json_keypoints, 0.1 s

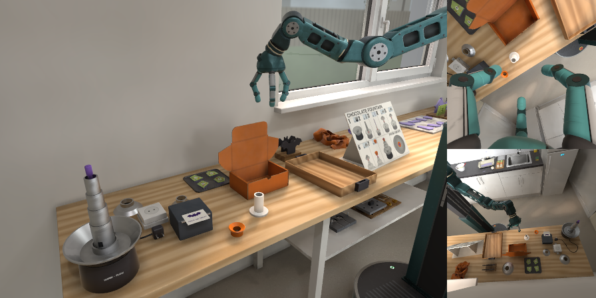R 632 -283 1193, -3 1 -100, -54 84 2, 80, tips 0 -48 152, 42 24 153, -42 24 152. Base. Camera 1157 557 1387, -35 -87 -36, -92 39 -3
{"arm": {"points": [635.4, -283.6, 1312.6, 659.1, -324.7, 1191.6, 604.8, -241.0, 1193.7], "thumb": [0.0, -48.1, 152.3], "index": [41.7, 24.1, 152.7], "middle": [-41.8, 24.1, 152.4]}, "base": [0.0, 0.0, 0.000]}

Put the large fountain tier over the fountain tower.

{"arm": {"points": [634.1, -284.8, 1312.7, 658.0, -325.9, 1191.7, 603.6, -242.0, 1193.9], "thumb": [0.0, -47.9, 152.3], "index": [41.9, 24.5, 152.7], "middle": [-42.0, 24.6, 152.4]}, "base": [18.8, -1.0, -0.120]}
